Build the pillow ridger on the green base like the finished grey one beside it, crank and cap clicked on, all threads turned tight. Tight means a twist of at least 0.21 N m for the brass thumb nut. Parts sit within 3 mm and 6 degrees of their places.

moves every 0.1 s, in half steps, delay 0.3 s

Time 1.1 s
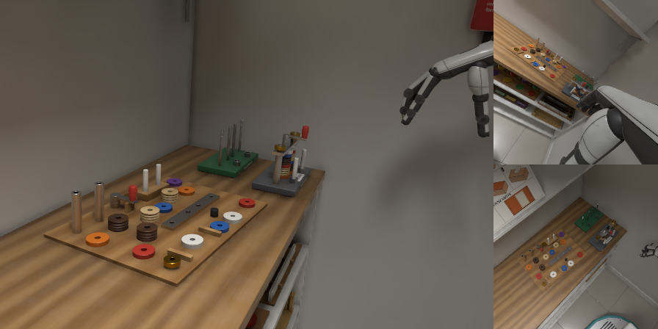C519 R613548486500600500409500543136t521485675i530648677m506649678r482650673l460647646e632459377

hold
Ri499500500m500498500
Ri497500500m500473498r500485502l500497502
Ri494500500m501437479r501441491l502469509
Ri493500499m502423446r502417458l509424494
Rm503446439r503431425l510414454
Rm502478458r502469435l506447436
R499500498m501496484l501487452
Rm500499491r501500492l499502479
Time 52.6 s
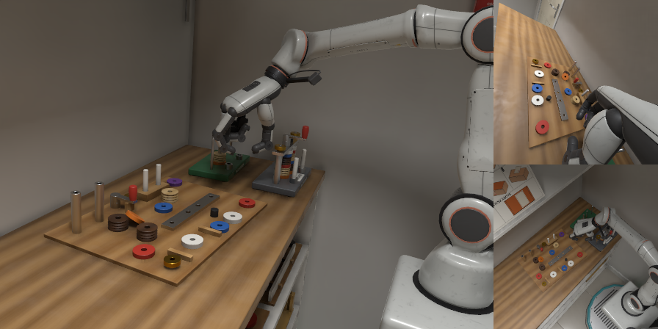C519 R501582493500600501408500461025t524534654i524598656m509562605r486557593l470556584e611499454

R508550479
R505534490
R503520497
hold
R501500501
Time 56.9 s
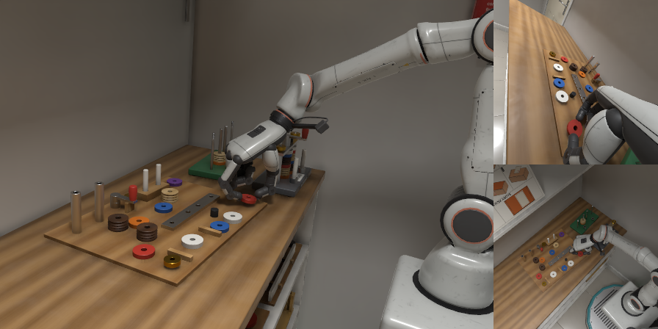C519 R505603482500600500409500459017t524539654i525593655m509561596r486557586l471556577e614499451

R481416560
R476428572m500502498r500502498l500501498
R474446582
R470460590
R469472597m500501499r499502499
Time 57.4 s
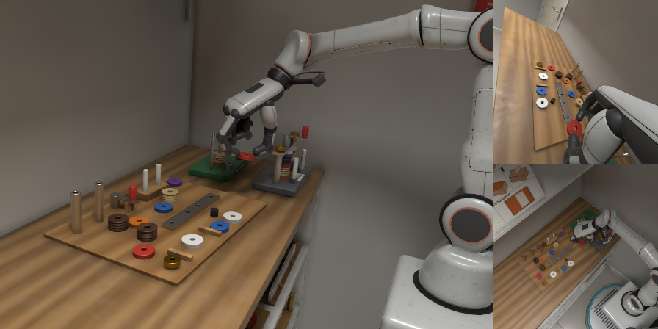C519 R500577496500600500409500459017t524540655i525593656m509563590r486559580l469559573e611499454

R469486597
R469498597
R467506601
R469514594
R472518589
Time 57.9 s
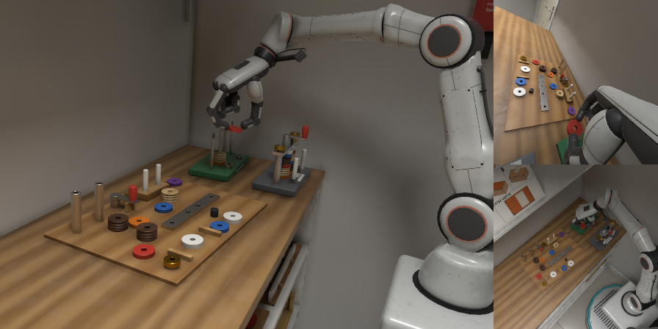C519 R492570519500600500409500459018t524539655i525593656m509564589r485561579l469559572e598504467

R477516571
R484512549
R491508526
R495504515
hold
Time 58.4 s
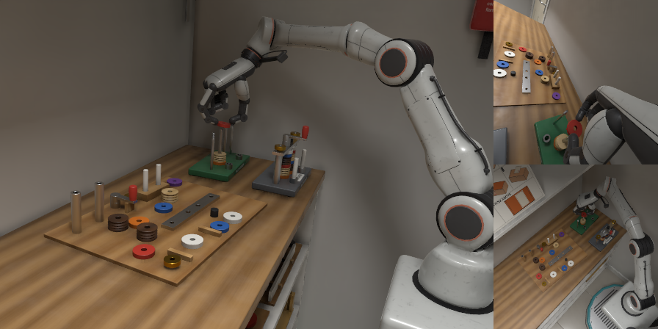C519 R484575543501600499409500459018t524539655i525593656m509564589r485561579l469559572e583519487

hold
R501500499
hold
R501498499
hold
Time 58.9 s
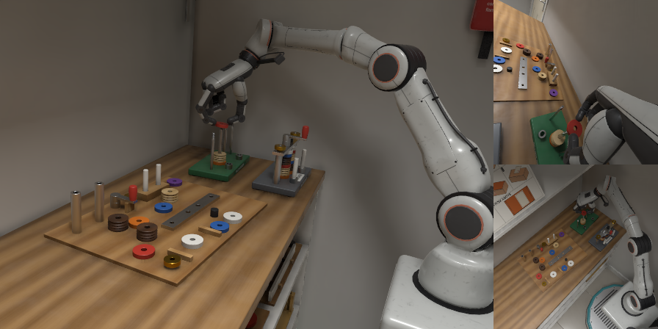C519 R483575545500600500409500459018t524539655i525593656m509564589r485561579l469559572e582520489

hold
R502496496
hold
hold
hold
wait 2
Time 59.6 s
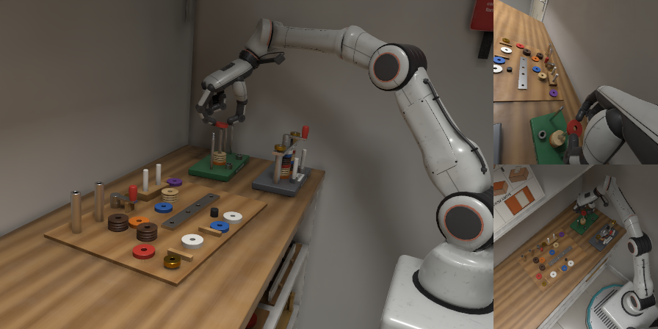C519 R483575545500600500409500459018t524539655i525593656m509564589r485561579l469559572e582520489

hold
R501504499
R501510499
R501512499
R501512499
R501518499
R501532499
R501552499
R501560499t502505499i500497499m500500501
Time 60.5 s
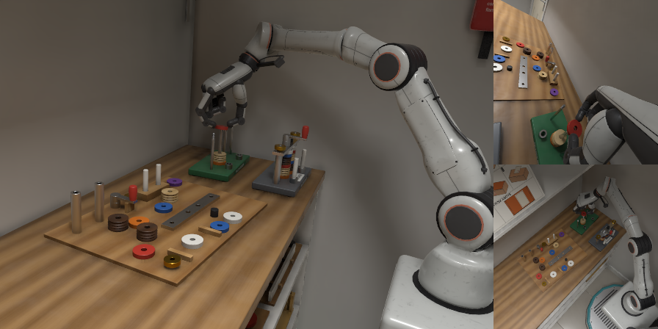C519 R483577545500600500409500459018t524539654i525593656m509564589r485561579l469559572e582519488

R500578500t501504502i500497500m500499503r500499502l501500502
R500568500m500499504r500499503l501499503
R501544499
R501536499t500504501m500499503r500499503l501499503
R500524500
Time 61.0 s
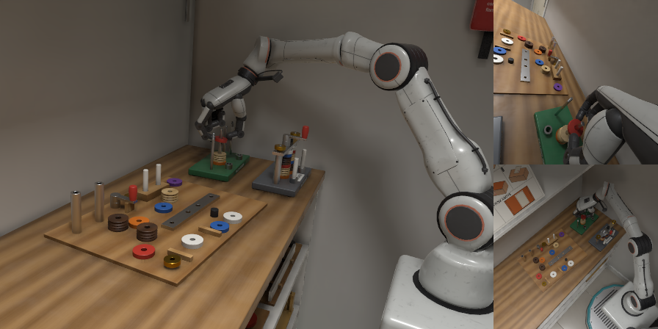C519 R483589545501600500409501459018t525539653i524594656m509564590r485561580l469559572e582520488

hold
R501506499
hold
Rt500503500i500497499m500500501
R501504499t500501500i500499500m500500501
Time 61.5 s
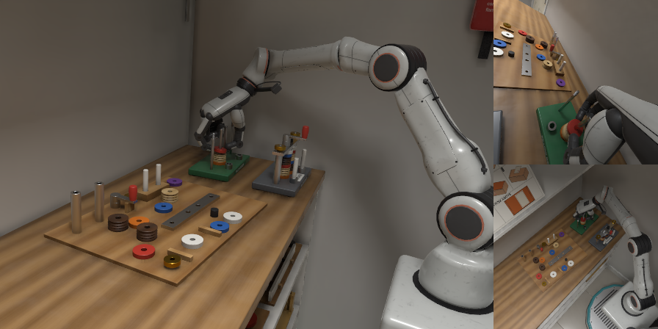C519 R483595545500600500409500459017t524539653i524594656m509562594r486559584l469558576e582520489

Rt500499500i500501500m500500499
Rt500498500m500500499
R501500499i500502500
R501480499t500497500i500503500
R501458499t500497500
R503436500t500498500i500502500
R499422496
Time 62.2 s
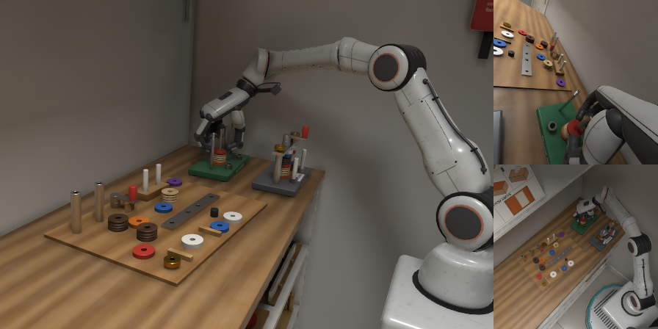C519 R483594545500600500409500459021t524537653i524596657m509562594r486559584l469558576e582520489

R492422475500504500500i500501500m500500503r500499502l500499502
R482434452500510500500t500500501m500499507r500498504l501498504
R475448429500522500500m500500508r500498507l501498504
R468462413500530500500t500500501m500500507r500499506l501498504
R464470409500534500500r500500503l500500502
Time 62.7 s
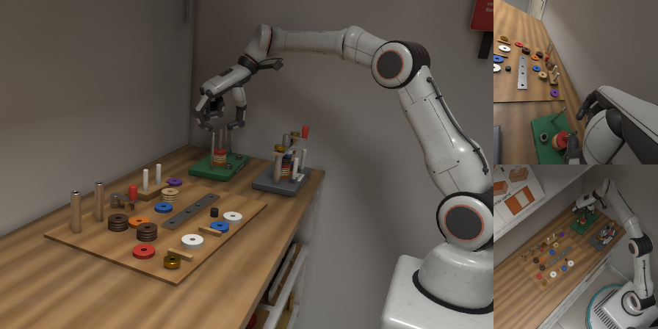C519 R482577541500600500408500462024t524535653i524598657m509562596r486559586l469557578e583518487

R467478414501534501500m500500503r500500502l501500502
R471484419501534501500r500500502l501501502
R472488423501536501500
R471492425501536501500
R472494426501536501500l500500501
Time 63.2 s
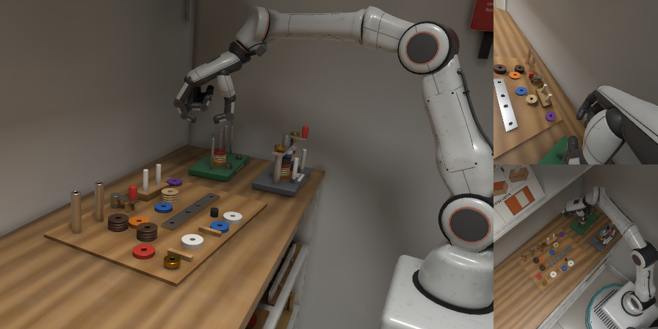C519 R473569519500600500400500491024t524535654i524598657m509562605r486557592l470555583e589508470

R473494430501534501500
R473496428501534501500
R474500429500536500500
R473502430500536500500
R474502432501536501500
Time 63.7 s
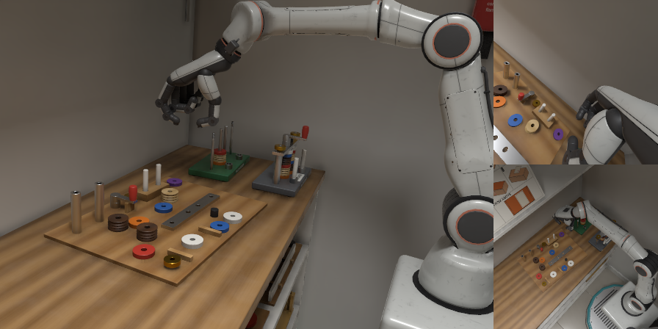C519 R464567497500600500404500528024t524535654i524598657m509562605r486557594l470555585e594503456

R474506432501536501500
R474508432500536500500
R473512430500536500500
R474514432500534500500
R475520429500536500500
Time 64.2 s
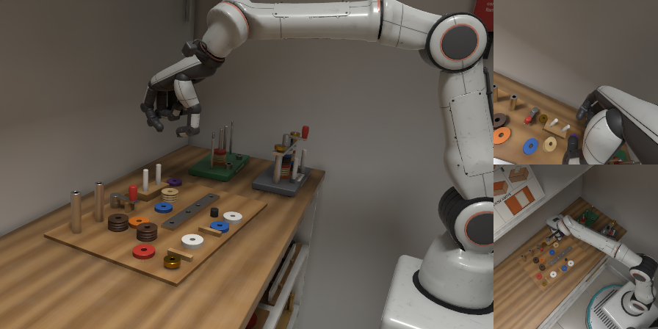C519 R456569477500600500420500559024t524535654i524599657m509562605r486557594l470555585e589505450

R473524428500536500500
R472530429499534499500
R472538426499534499500
R472550426499534499500
R474562432500534500500
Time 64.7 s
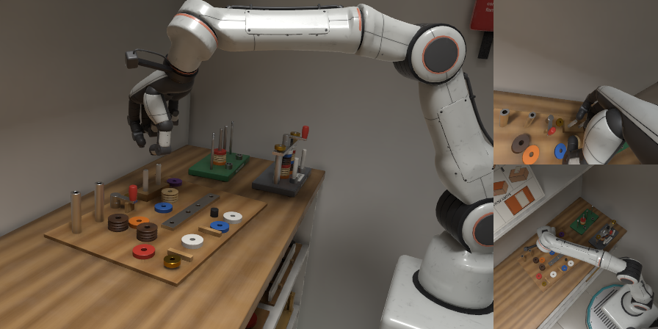C519 R449574460499600500442499581024t524535654i524599657m509562605r486557594l470555585e578510444

R478572442500530500500
R487566461499520499500
R496552480499510499500
R499536493
R501520499
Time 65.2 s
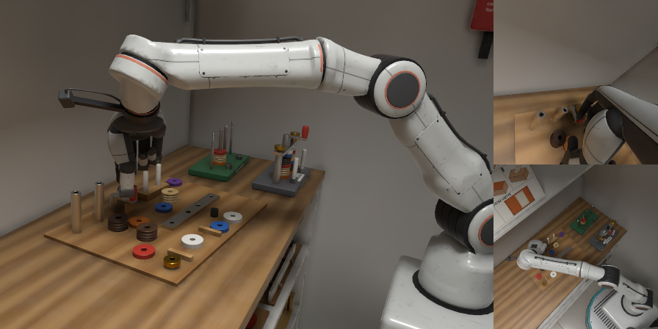C519 R441590441500600500469500595024t524535654i524598657m509562605r486557594l470555585e560524434

hold
hold
hold
hold
hold
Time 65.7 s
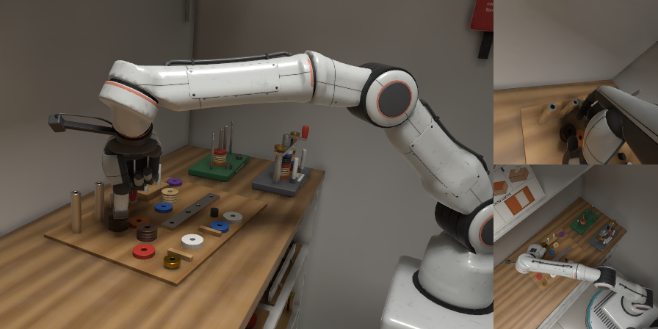C519 R441597439500600500472500596024t524535654i524599657m509562605r486557594l470555585e556528432

hold
R503500503
hold
R503498503
hold
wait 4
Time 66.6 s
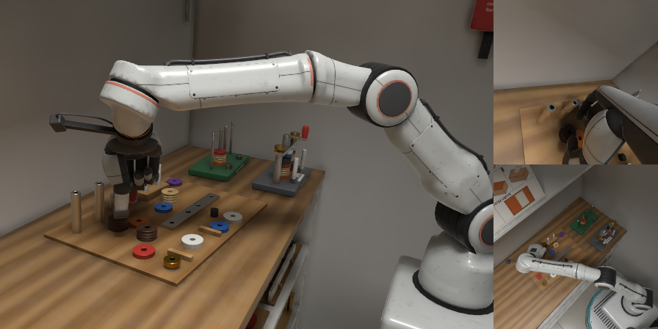C519 R441598440500600500471500596024t524535654i524599657m509562605r486557594l470555585e556528432

R503508497
R504520496
R502528496
R501528499
R503524500
R503514500
R503504500
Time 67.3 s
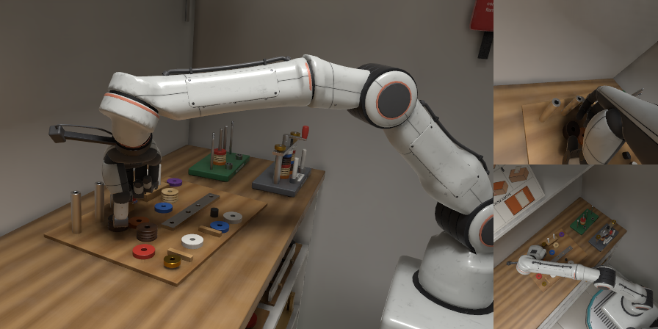C519 R441603439500600500471500596024t524535654i524599657m509562605r486557594l470555585e556529432

hold
hold
hold
Rt500503500i500497499
Rt500506500i500495499
Ri500495500
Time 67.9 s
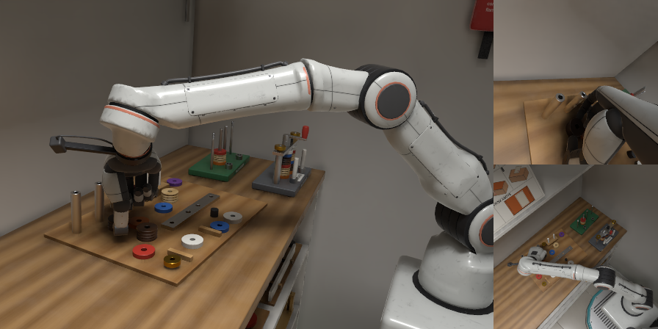C519 R441606439500600500471500596024t524535654i524598657m509562605r486557594l470555585e556529432

Rt500501500i500499500
Ri500499499m500500499r500500499l500500499
Rt500502498i500496498m500500496r500501496l501501497
R500498500t501504498i501495498m500499495r500500496l501501496
R498496494m500500495r500500496l501501496
R492494488t501506499i501495499m500500495r500500496l501501496
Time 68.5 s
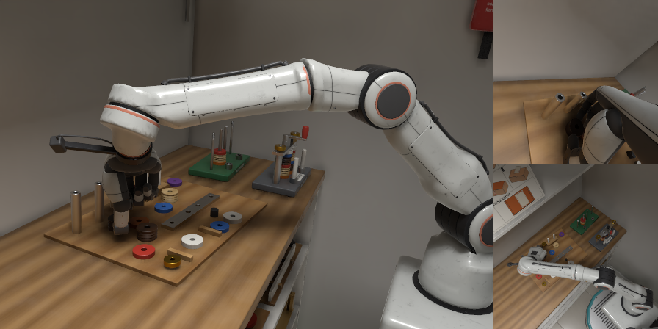C519 R441606439500600500471500596020t524538655i524595656m509562605r486557593l469555584e556529432

R490492485m500500496r500500496
R490490485m500500496r500501496l500501497
R496476490i501494498m500500496r500501496l500501497
R500458497m500500496r500501496l500501497
R504446504m500500496r500501496l500501497
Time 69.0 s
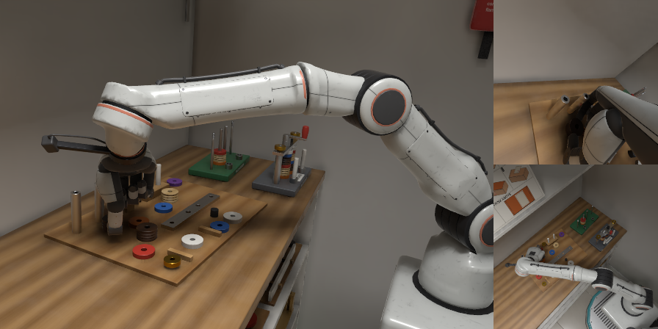C519 R439605436500600500472500596018t524539654i524594656m509562597r486557587l470557578e554531431

R508446512500498500500
R516446534500492500500m500501497r499502498l500501498
R526450560500486500500
R535454581499476501500m500502498r499502498
R540458587499468501500
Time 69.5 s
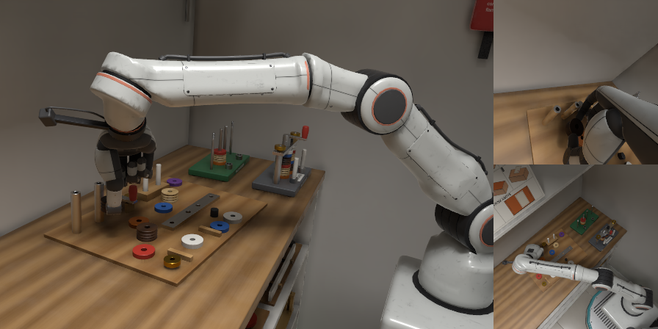C519 R440592439500600500469500595018t524539654i525594656m509562590r486559581l469559573e556529432

R540464585500464500500
R538468582500464500500
R534474577500464500500
R534476574501464501500
R532478573500464503500
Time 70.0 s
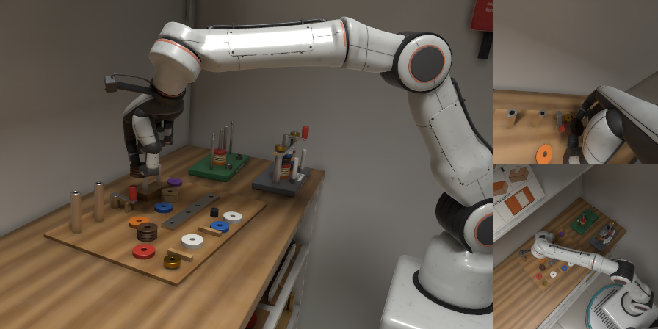C519 R448583459501600500445500583019t524539654i525594656m509564589r485561579l469560572e572514442

R532478573500464503500
R533482570500464500500
R533482570500464500500
R531484568499466501500
R531484568499464501500
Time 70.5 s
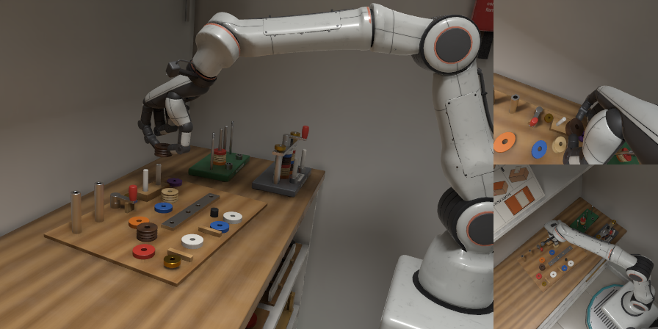C519 R456577479500600500419500559019t524539654i525594656m509564589r485561579l469560572e587505450

R530486570499464501500
R531486571500464500500
R533488570500464500500
R532490573499464501500
R532490576499464501500
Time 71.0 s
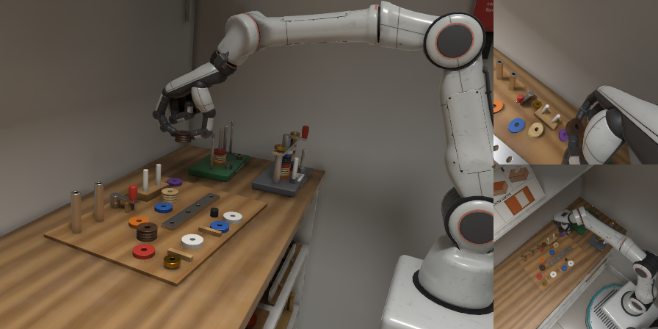C519 R465573501500600500403500524019t524539654i525594656m509564589r485561579l469560572e594504458

R534490577500464500500
R538494582500462500500
R539496586500464500500
R540498593499466499500
R540502590499468499500
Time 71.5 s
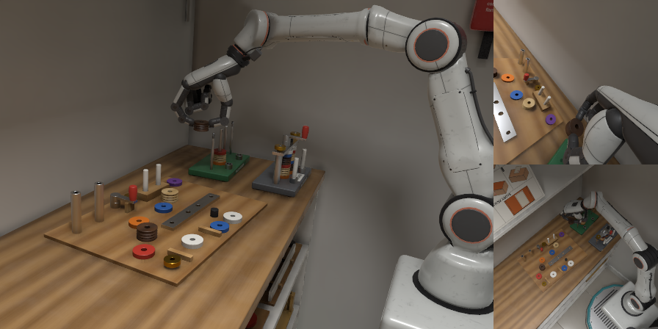C519 R472571519499600500400499493019t524539654i525594656m509564589r485561579l469560572e591506467

R534508574499478499500
R527510554500490497500
R515510532
R506510513
hold
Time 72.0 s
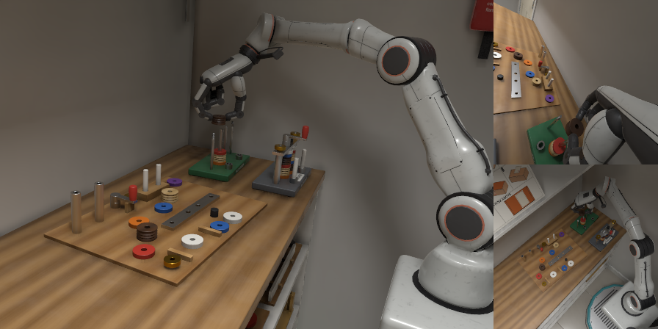C519 R482571542499600500406499466019t524539654i525594656m509564589r485561579l469560572e584516484

hold
hold
hold
hold
R502498496
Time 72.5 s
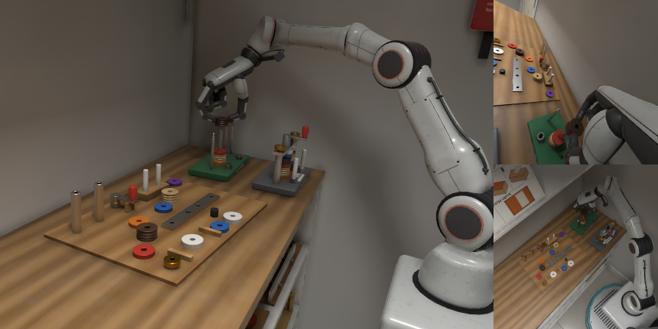C519 R483573545500600500406500466019t524539654i525594656m509564589r485561579l469560572e583518487

hold
hold
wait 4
R501506499
R503512500
R503512500
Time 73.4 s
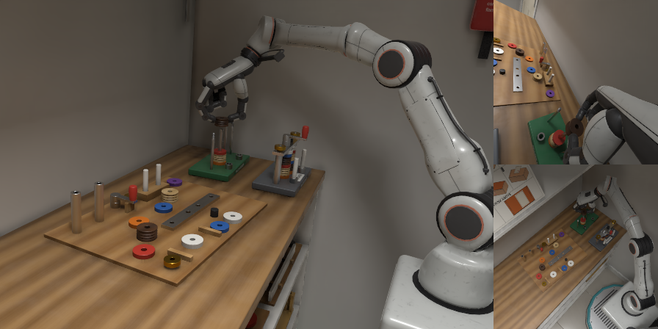C519 R483573545500600500406500466019t524539654i525594656m509564589r485561579l469560572e584518487

R501510499
R501512499
R501518499
R501532499
R501546499
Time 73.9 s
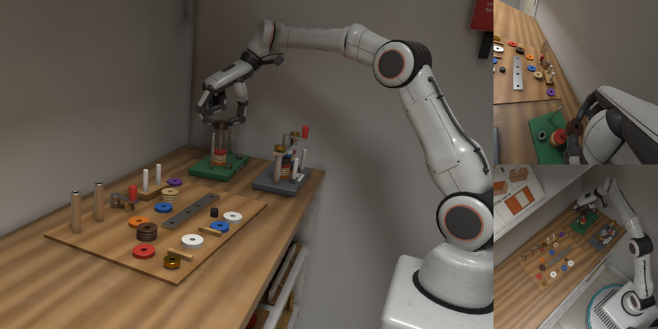C519 R483576545500600500406500466019t524539654i525594656m509564589r485561579l469560572e584518487

R501552499
R501546499
R501534499
R501520499
R501508499
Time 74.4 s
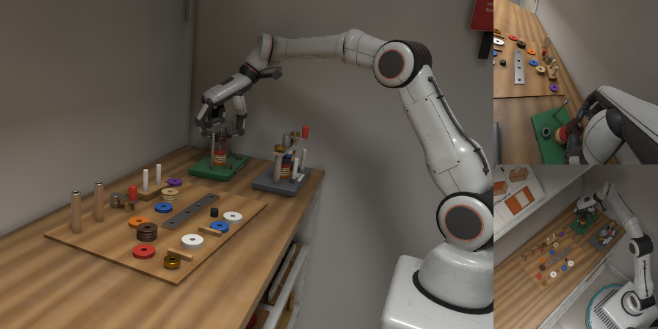C519 R483586545500600500406500466019t524539654i525594656m509564589r485561579l469560572e584518487

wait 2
R501500499t500504499i500496499
R501502499t500501500i500499500
Rt500499500i500501500
R501498499t500499500
R501482499t500498500i500502500
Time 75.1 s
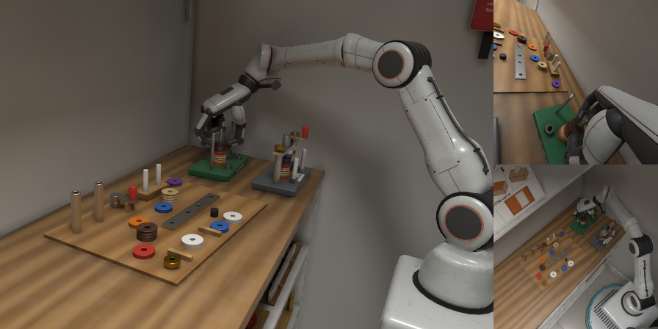C519 R483592545500600500406500466020t524538654i524594656m509564589r485561579l469560572e583518487

R501462499t500501500i500499500
R500438497t500497500i500503500
R498428489500498500500i499504500m500499505r500499502l501498503
R488434460501494501500t499497500m500498510r500499505l500498504
R479450431501488501500m500498512r501496507l501497508
R470472409503480503500m500499510r500498508l500499505
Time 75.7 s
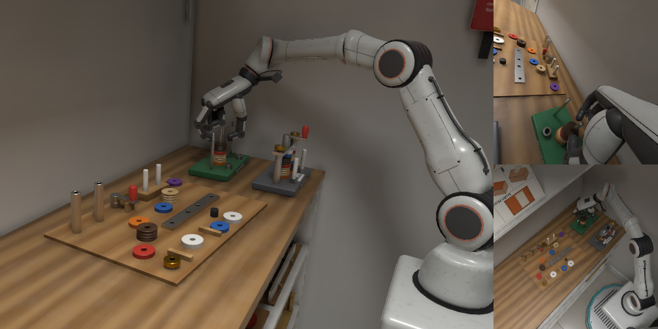C519 R483585545500600500406500466022t524537655i524596656m509564589r485561579l469560572e584517486

R469488402503476503500m500500506r500500506l501500504
R467500396504474504500m500500504r500500506l501500502
R469508399504472504500r500500503l501500502
R469512399502470506500r500500503l500500502
R468518397502470506500r500500502l500500502
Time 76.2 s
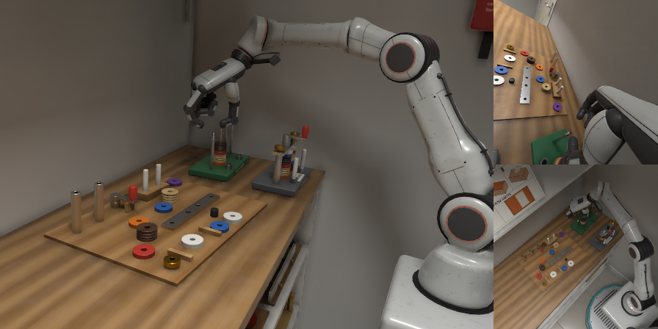C519 R475574523497600503413499451026t523533655i523600656m509562604r486558590l469557580e584513476

R468522400502468506500
R469522402502468506500l501499501
R469526402502468506500l501499501
R470528403504468504500
R470532403502468506500
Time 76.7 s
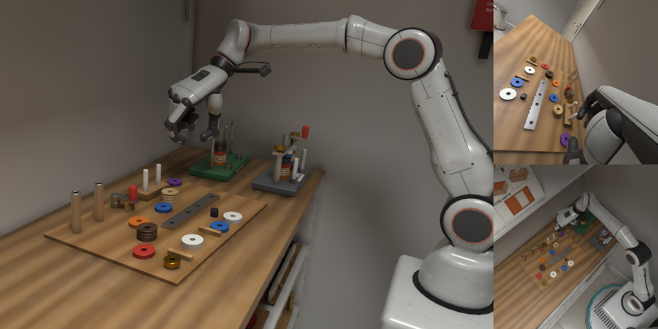C519 R466579495491599505431498427026t523534655i523600656m509561605r486557594l469556583e580512469

R470532403502470506500
R469534405502472506500
R470536406502474506500
R471538410501478504500
R474536416501480504500
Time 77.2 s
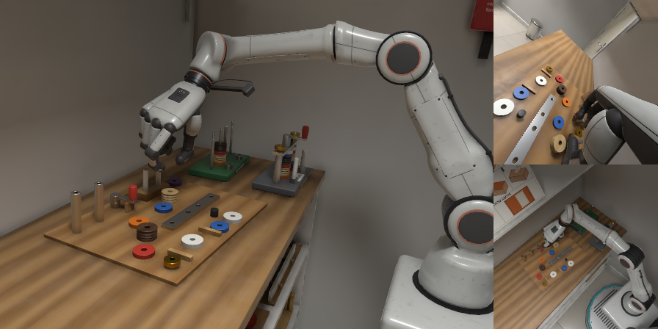C519 R458587471486599506453499412026t523534655i523600656m509561605r486557594l470556584e575514464

R478532434500486503500
R486526454500494503500
R494518476
R499510490
R501504499
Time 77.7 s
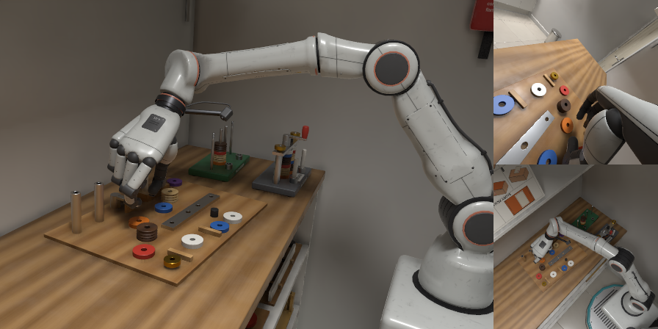C519 R449598446482598506473501404026t523534655i523600656m509561605r486557594l470556584e566519457

hold
hold
hold
hold
hold
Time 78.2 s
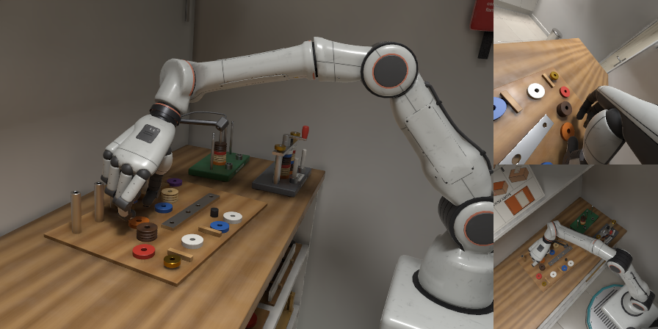C519 R448600444481598506473500404026t523534655i523600656m509561605r486557594l470556584e565519456

hold
R503496503
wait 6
R503510503
R504520504
R504528504
R503530503
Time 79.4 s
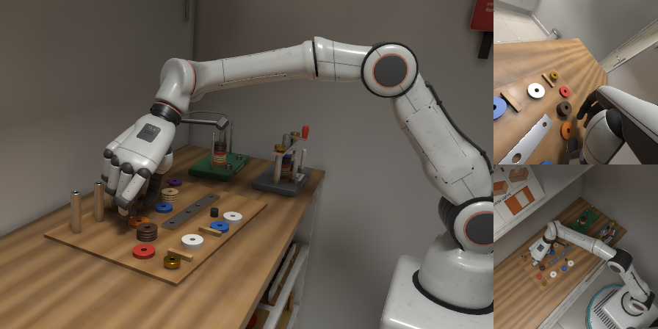C519 R448600444481598506472500404026t523534655i523600656m509561605r486557594l470556584e565519456

R501526501
R503514500
R504506502
hold
Ri500501501
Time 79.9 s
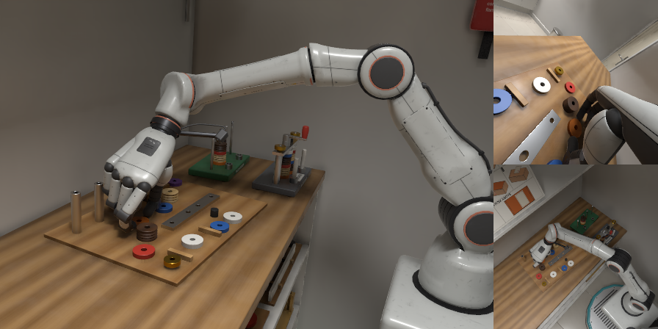C519 R448607444481598505472500404025t523534655i524599656m509561605r486557594l470556584e564520457

hold
R504504502i499501502
R504496502t500499500
R504490502t501504500i500499501
R501490501t501506500i501495500
Rt501506500
R503496500i500495500
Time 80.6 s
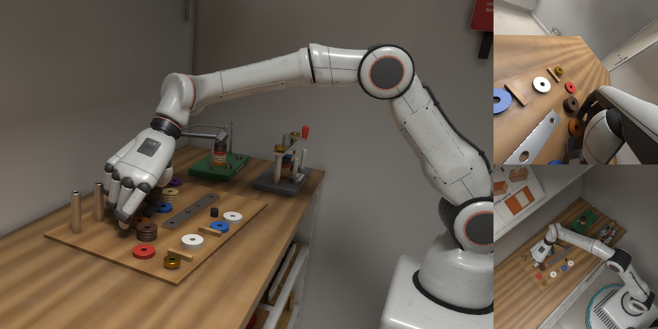C519 R448607445481598505472500404026t523534654i523599656m509561605r486557594l470556584e564520457

Rt500502500i500495500
Rt500498499i500499499r500500499
Rt500501499i501497498m500500497r500500497l500500498
Rm500500495r500500496l500500496
R501496501t500504499i500496499r500500496
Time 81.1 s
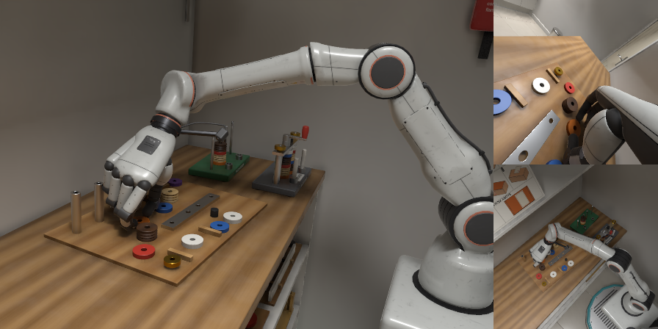C519 R448606445481598506472500404018t524539655i524594657m509561605r486557594l470556584e565520457

R504482504t500505499i500495499m500500495r500500496l501501496
R506466513t500504499i500496499m500500496r500500496l501501496
R515452538500506500500t500503499i500497499m500500496r500500496
R523448562500512500500m500501496r500501497l500501498
R529446578497520500500
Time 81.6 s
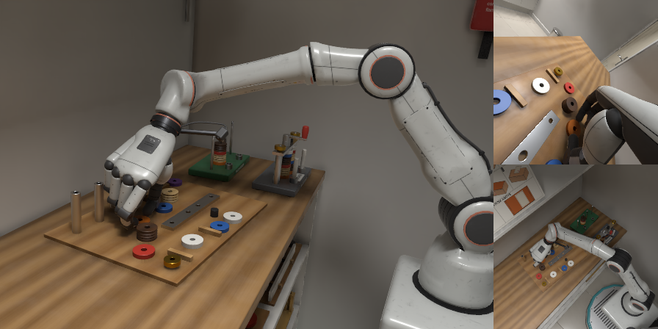C519 R448605445481598506473500404018t524538654i524593656m509561600r486557589l470556580e565520457

R533448588500526500500r499502498l500501499
R534456593501530499500t500504499i500496499m500501499r499502498l500501499
R534458596501532499500i501496499m500501498r499501497l500501498
R533462594500534500500t501505498i501495498m500501497r500501497l500501497
R533464594501536499500t501506498i501494498m500500497r500501497
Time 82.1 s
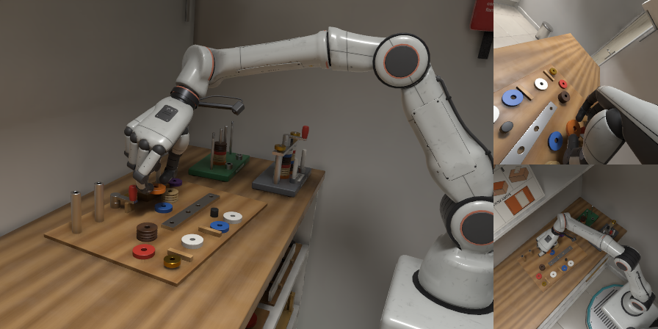C519 R454592462481598508459499409018t524538655i524593656m509563594r486558585l470558576e574514461

R534468593501536499500
R534470593501536499500t500506498m500500498r500502498
R534472593501538499500
R531474593503538500500
R533476594503536500500
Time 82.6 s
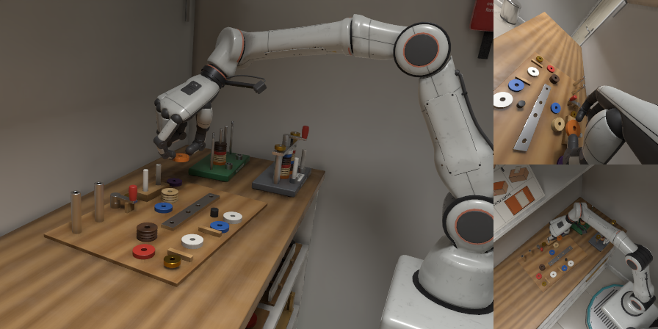C519 R463582488485598513432499427019t524538655i524593657m509563590r486560581l469559573e585508464

R533478594503536500500
R533480594503536500500
R534482598503536500500
R535486603501534499500
R534488601501530499500
